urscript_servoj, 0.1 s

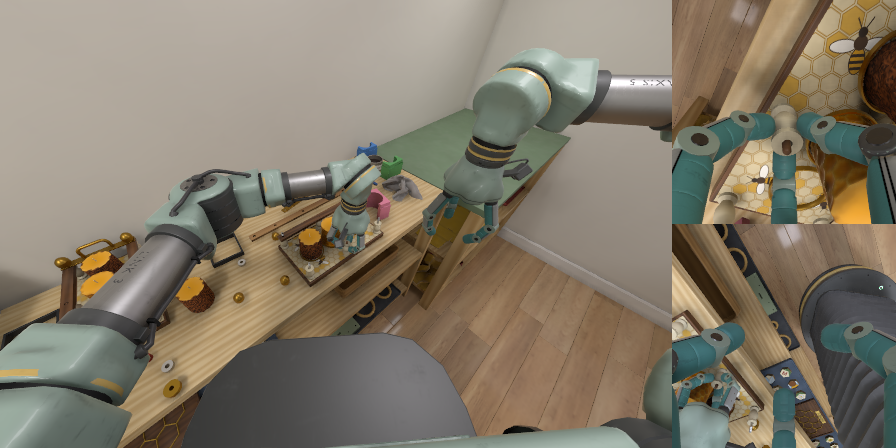R joints 126 52 -112 119 -101 104 52, 406 -256 225, 0 0 -100, -93 37 0, 61, tips 0 -40 146, 33 19 146, -33 19 147. L joints 85 1 -90 78 -135 110 138, 512 -66 54, 7 5 -100, -10 99 4, 18, tips 0 19 146, 14 -8 147, -14 -8 146. Torso joints 331. Base. Head -4 45. Camera 107 -8 548, 70 -4 -71, -6 -100 0
servoj([2.1986, 0.9075, -1.9579, 2.0845, -1.7602, 1.8110, 0.8991]) # right
rq_move(145) # right
set_thumb([0.000, -0.040, 0.146]) # right
set_index([0.033, 0.019, 0.146]) # right
set_middle([-0.033, 0.019, 0.147]) # right
servoj([1.4778, 0.0089, -1.5761, 1.3643, -2.3589, 1.9175, 2.4096]) # left
rq_move(222) # left
set_thumb([0.000, 0.019, 0.146]) # left
set_index([0.014, -0.008, 0.147]) # left
set_middle([-0.014, -0.008, 0.146]) # left
set_torso([0.331])
set_base([0.000, 0.000, 0.0000])
set_head([-0.0649, 0.7858])

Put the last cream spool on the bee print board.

servoj([2.1994, 0.9080, -1.9575, 2.0858, -1.7601, 1.8114, 0.8998]) # right
rq_move(115) # right
set_thumb([0.000, -0.047, 0.146]) # right
set_index([0.041, 0.024, 0.146]) # right
set_middle([-0.041, 0.023, 0.146]) # right
servoj([1.4761, 0.0100, -1.5769, 1.3658, -2.3597, 1.9172, 2.4104]) # left
rq_move(213) # left
set_thumb([0.000, 0.022, 0.146]) # left
set_index([0.017, -0.009, 0.147]) # left
set_middle([-0.017, -0.009, 0.146]) # left
set_base([0.000, 0.000, -0.0002])
